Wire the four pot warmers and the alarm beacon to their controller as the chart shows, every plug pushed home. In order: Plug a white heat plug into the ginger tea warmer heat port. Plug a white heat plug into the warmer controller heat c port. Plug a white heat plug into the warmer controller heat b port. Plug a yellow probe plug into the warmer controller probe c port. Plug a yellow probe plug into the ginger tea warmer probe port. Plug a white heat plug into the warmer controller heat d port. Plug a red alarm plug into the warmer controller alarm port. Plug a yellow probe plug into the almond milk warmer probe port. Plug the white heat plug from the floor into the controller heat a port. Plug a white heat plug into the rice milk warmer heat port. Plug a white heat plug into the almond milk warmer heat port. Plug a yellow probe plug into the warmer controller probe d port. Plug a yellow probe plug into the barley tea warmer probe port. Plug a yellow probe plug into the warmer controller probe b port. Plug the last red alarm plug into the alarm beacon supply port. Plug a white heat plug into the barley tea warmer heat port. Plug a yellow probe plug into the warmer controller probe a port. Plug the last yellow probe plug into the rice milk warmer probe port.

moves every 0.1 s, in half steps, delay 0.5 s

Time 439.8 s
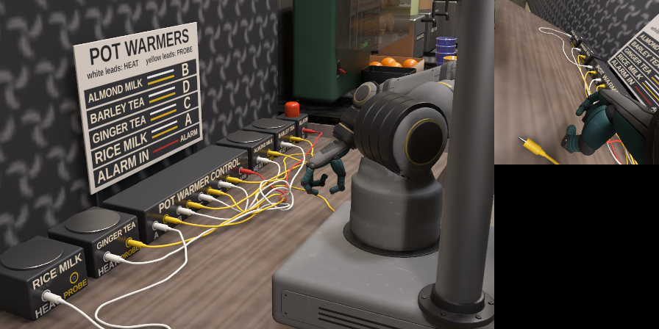C519 R540618538503600491403501477012t515522590i514557592m505536562e606546490

hold
R497500499500500500500
hold
R499502498
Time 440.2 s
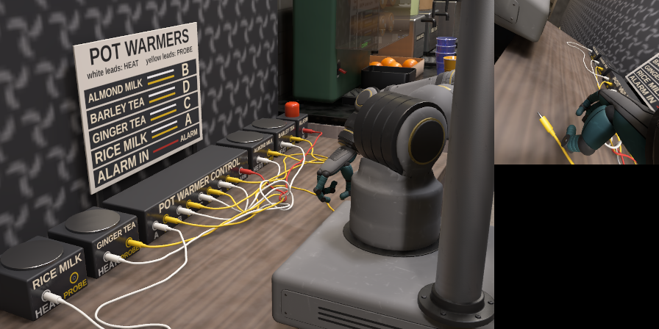C519 R542621539504599491408500460012t515522590i514557592m505536562e604550495

R505508493500506500500
R513516486500516500500
R517524482500528500500
R519530481500536500500
R515534485500534500500
R509534488500526500500
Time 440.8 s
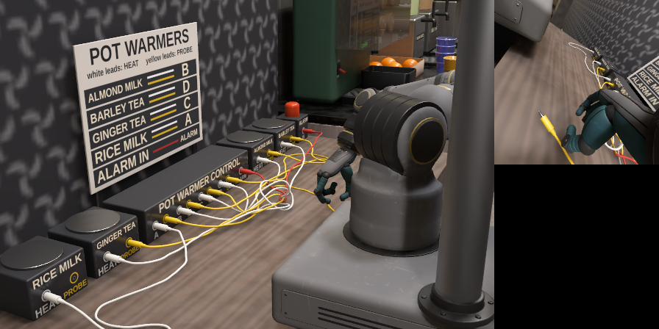C519 R543622538504599491408500462012t515522590i514557592m505536562e604550494

R503532494e509518488
R501528497
R500522500
R498514501
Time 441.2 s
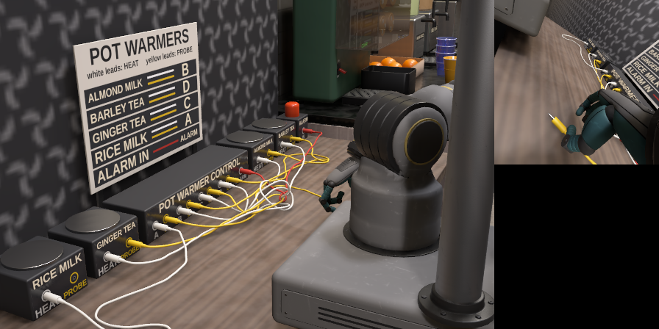C519 R546627535502599490402500479012t515522590i514557592m505536562e608550488

R498506501
hold
hold
Rt500504500i501496500
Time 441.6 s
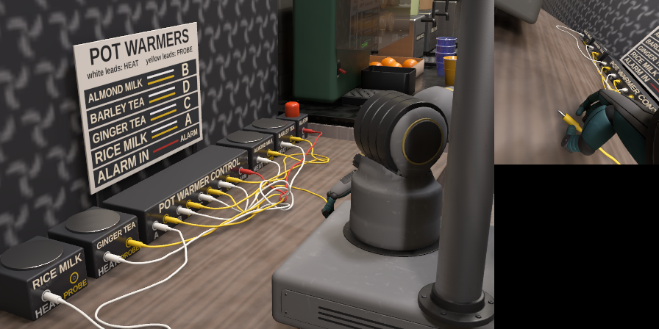C519 R546633534501599490401500485012t515522590i514557592m505536562e609553486

Rt500505500i501495500
hold
Ri500495500
Ri500495500
Rt500501500i500495500
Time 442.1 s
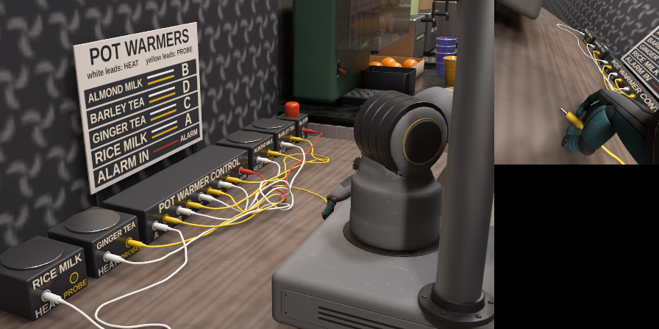C519 R546634534501599490401500485010t515524590i515555592m505536562e609553487

Rt500502500i501495500
Rt500498500i500499500
Rt500501499i500498498
Rt500504498i500496497m500500498
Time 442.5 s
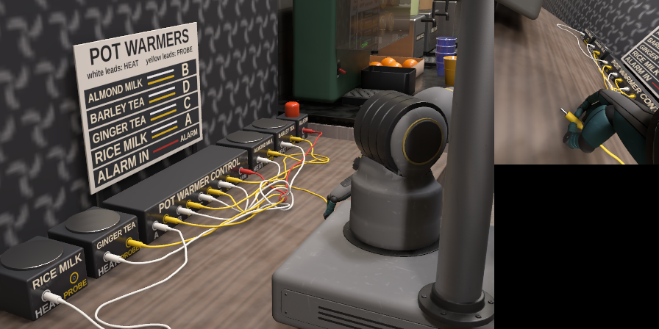C519 R546634534501599490401500485004t515527590i515550592m505536562e609553487

Rt500506497i501495497m500500497
hold
Rt501506498i501494498m500500497
hold
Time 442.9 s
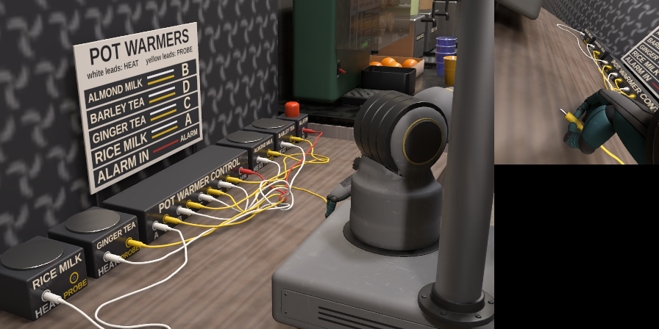C519 R546633534501599490401500485003t515526590i515548592m505536562e609553487

Rm500500497
hold
hold
Rm500500498
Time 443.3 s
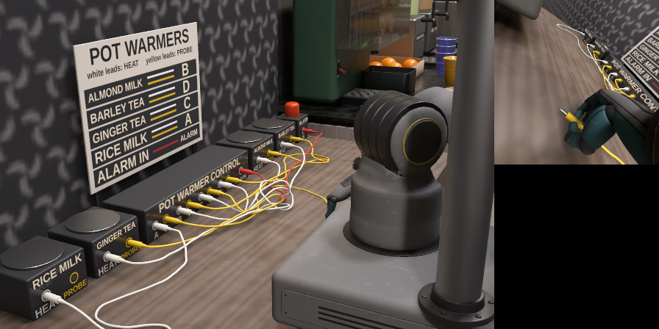C519 R546634534501599490401500485001t515528589i516546591m505537559e609553487

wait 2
R496492502t501508497i502493496m500501498
R496482500t502513494i503488493m500501499
R488464502t502516491i503485489
R472450504m500500499
R435442501t502516491i503484489
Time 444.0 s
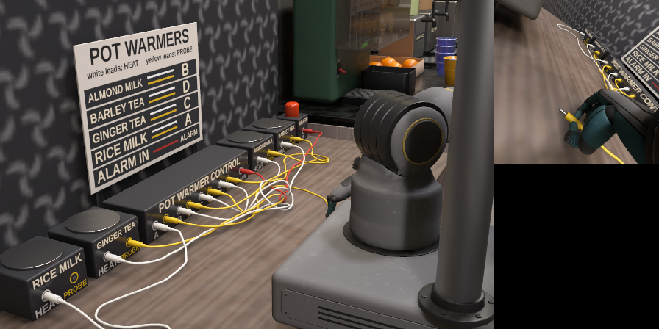C519 R546633534501599490401500485001t515528590i516546592m505537555e609553487

R400442493
R376450481i503484489
R367460470e456472549
R367472456
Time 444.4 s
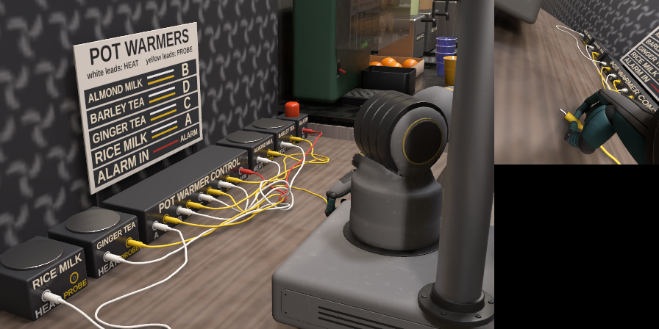C519 R544628534501600490401500485000t515529590i516546592m505537553e609550487

R368478449
R369484444500504500500
R372488440498510501500
R380492438499526503500
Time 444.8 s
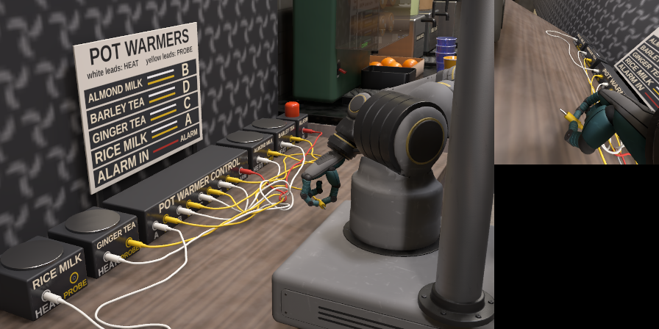C519 R524618531502599490401500485000t515529590i516546592m505537553e602543494

R389494438501542502500
R401496440501552502500
R414500442500554500500
R424500448500552500500
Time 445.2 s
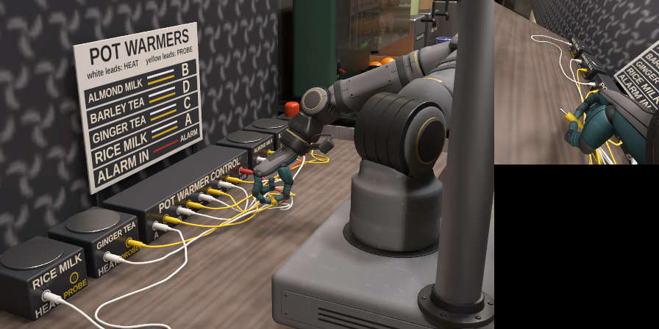C519 R500615521502599490401501487000t515529590i516546592m505537553e589535504

R433496457501550502500
R436492462504548503500e363446395
R440494462504548503500e392468402
R443496463503550501500e410484410
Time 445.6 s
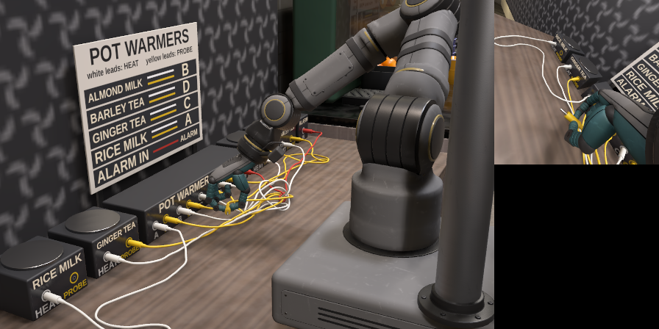C519 R483615511500599489401501512000t515529590i516546592m505537553e563514502

R445500462503550501500e424494414
R445500457503552501500e429502416
R446504454502554499500e435510419
R445504450502560499500e440516428
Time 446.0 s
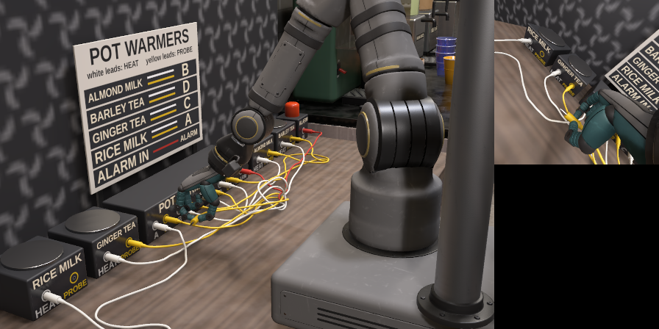C519 R470614502496599489409501542000t515529590i516546592m505537553e536502484

R445508446502564499500
R447510440501568497500
R450512438499568498500
R457512437499568498500
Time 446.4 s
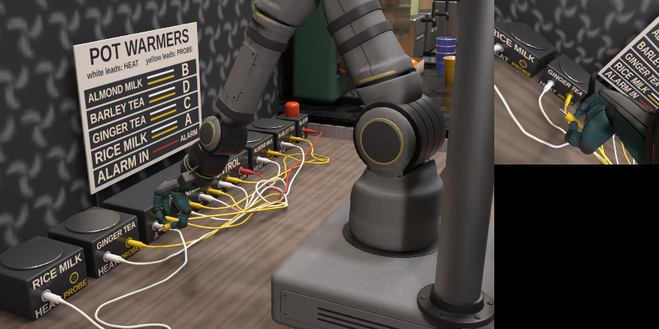C519 R459614494492599492428500569000t515529590i516546592m505537553e523502468

R461514437499568498500
R468516438499570498500
R478516439500570500500
R491518441500568500500
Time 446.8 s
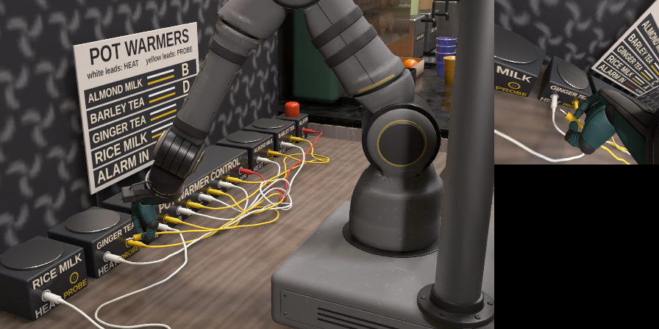C519 R448616483490599497467499594000t515529590i516546592m505537553e512507460

R506522444500564500500
R517520456500552500500
R522516470500536500500
R517510486500518500500
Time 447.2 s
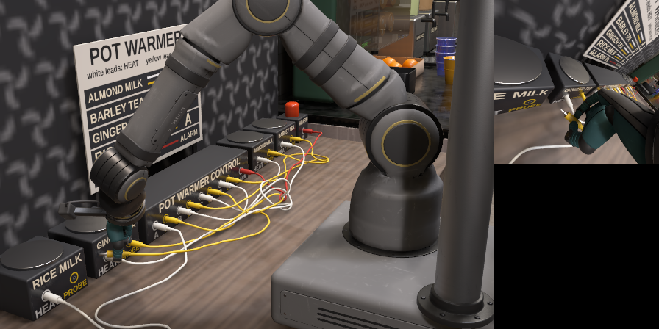C519 R441618471490599501511500599000t515529590i516546592m505537553e501517456

Rt503516491
hold
hold
R501498502
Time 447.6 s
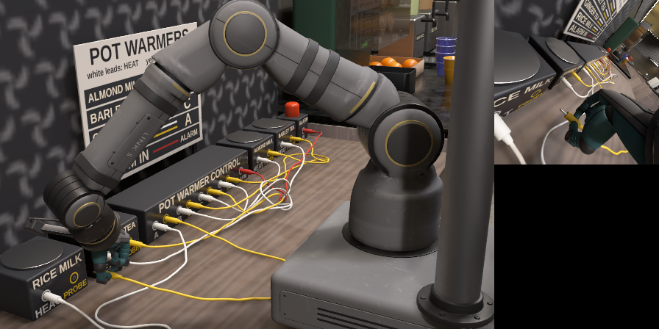C519 R443622463491599505542499591000t515529590i516546592m505537553e496525452

hold
R503498501
hold
hold
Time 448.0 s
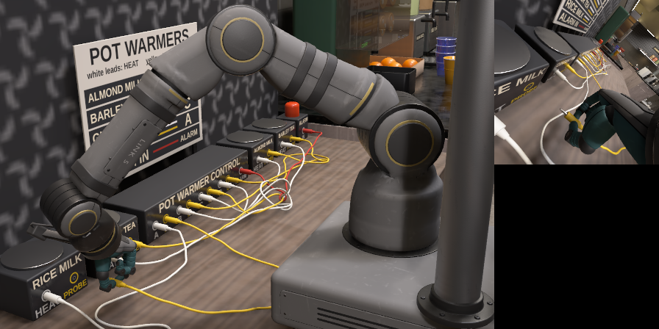C519 R445623462491599505547499588000t515529590i516546592m505537553e496525452

hold
hold
hold
hold
hold
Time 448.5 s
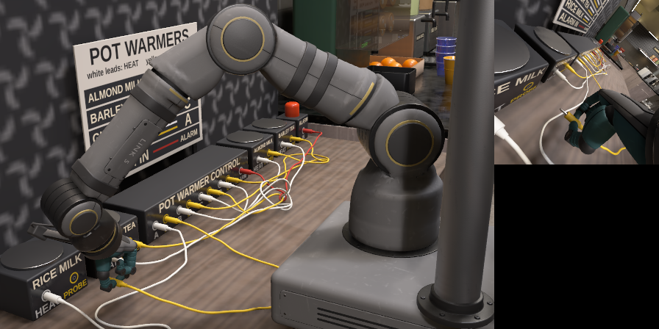C519 R445623461491599505547499588000t515529590i516546592m505537553e496525452

hold
R488504511498502501500
R475512521
R458518532499504498500
R448520535498506496500
R450516534
R458510527497504499500
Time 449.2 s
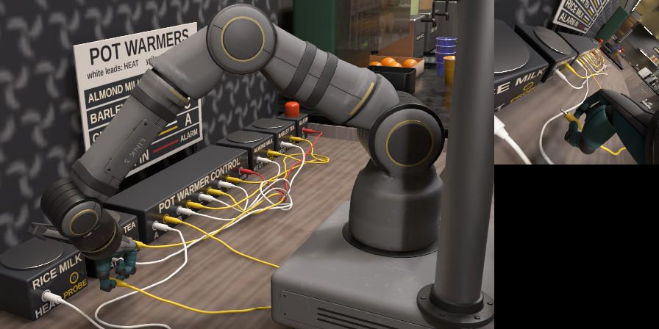C519 R445623462491599505547500588000t515529590i516546592m505537553e496526452

R470502521
R480500513
R487500509
R489500506
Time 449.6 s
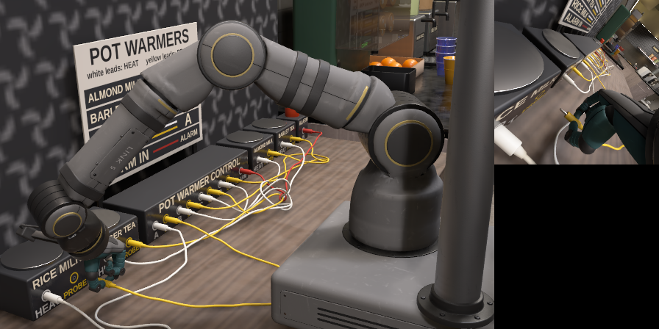C519 R437626467493600504550500587000t515529590i516546592m505537553e491535454

R491498505
R493498504
Rt504516491
hold
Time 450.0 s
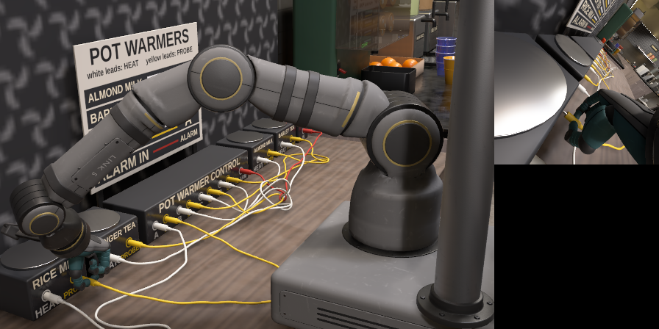C519 R431627470493600504551500586000t515529590i516546592m505537553e489539455

R497498504
hold
hold
R492498507
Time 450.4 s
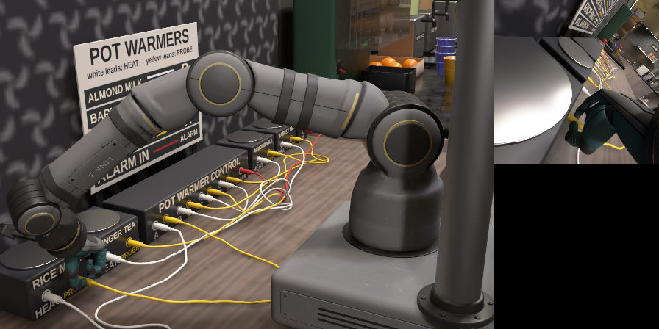C519 R430627470493600504551500586000t514529590i516546592m505537553e489540455

R486498508
R484500509
R482498510
R482498510
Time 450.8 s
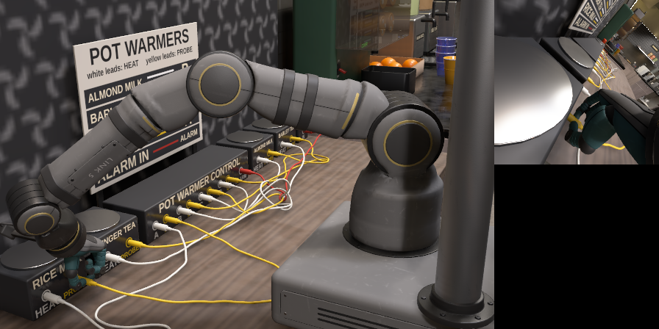C519 R430627470493600504551500586000t515529590i516546592m505537553e489540455

R482498510
R488500507
hold
hold
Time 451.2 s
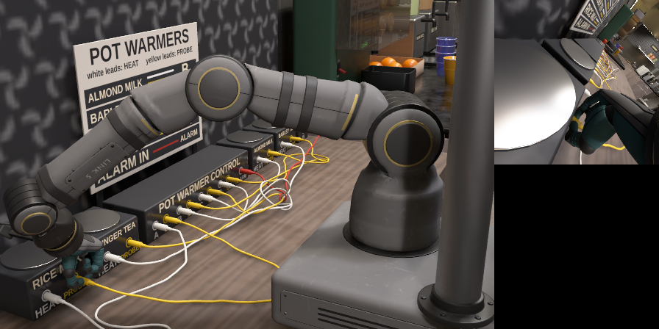C519 R429627471493600504551500586000t514529590i516546592m505537553e488543456

R496500502t503516491
R503500501t502512494i502487492
Rt501504498i501495498
Rt500499500i500501500
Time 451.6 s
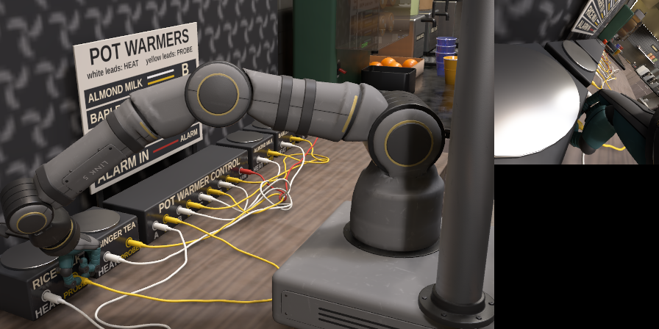C519 R428627471493600504551500586000t514529590i516546592m505537553e488544456

R500500500t500499500
Rt500498500i500502500
Rt500498500i500502500
Rt500494500i499507499m500500501
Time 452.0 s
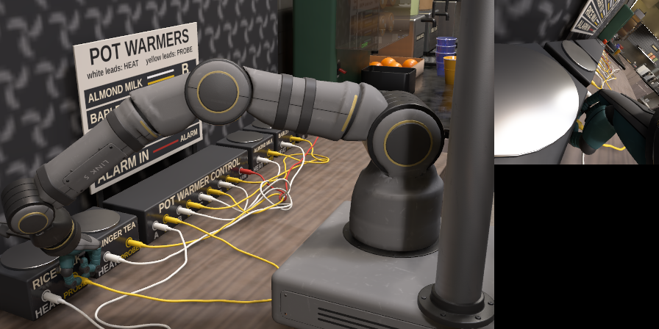C519 R428627471493600504551500586001t514528590i516547593m505537553e488542456

Ri498508499m500499505
Rt501498500i499506499m500500506
Rt501501501i499502500m500500505
R501496502m500500505
R503484501i500499500
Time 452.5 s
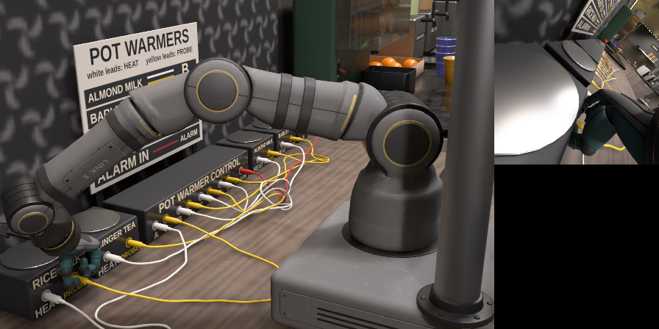C519 R428627471493600504551500586008t513524590i516552592m505537553e488543456

R504470500t500499500i500501500m500500503
R511456496i500501500
R515446494e517452493
R517442493
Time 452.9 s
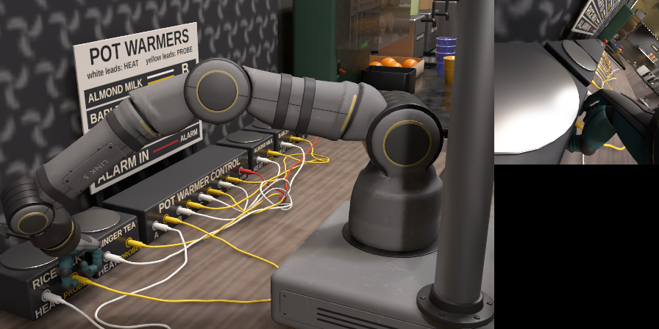C519 R428627471493600504551500586010t514524591i514556592m505537560e488543456

R519436492t500497500i500503500
R529420486t499492500i499508500
R540402481t498489501i498513500
R550398475t499487506i499516507
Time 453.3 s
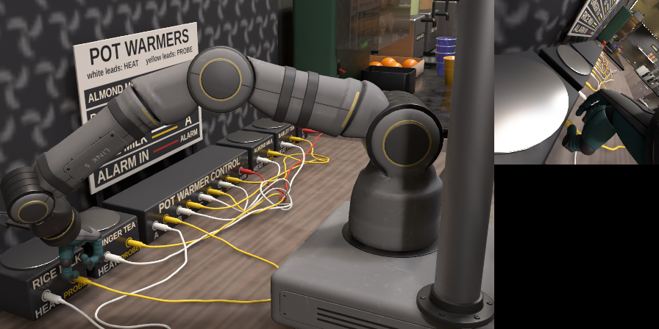C519 R430618470493600504551501586011t514523591i514556592m505537562e490536456

R555406475t499485511i499517513
R546428480t500483512i500517511
R531452486t502483507i500513504
R517476493t501488502
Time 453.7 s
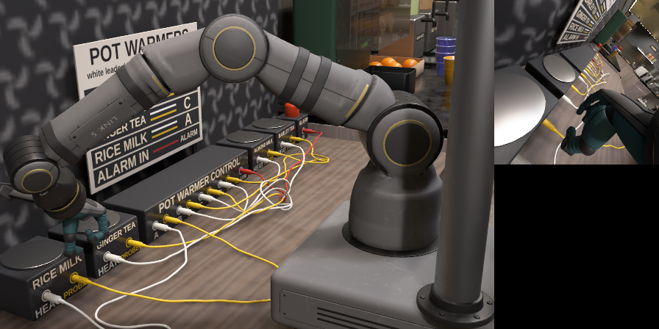C519 R434606468492600504551501586022t513516591i514564592m505537562e496524455

Rt500494500
Rt499497499
hold
hold
